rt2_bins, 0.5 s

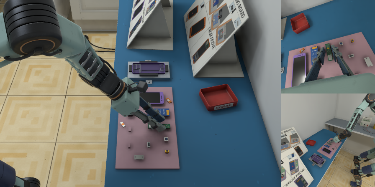R 622 80 836, 65 -12 -75, -18 -98 0, 27. Camera 430 -632 1692, 13 70 -70, 98 -18 0

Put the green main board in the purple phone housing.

0 128 128 128 128 128 128 227
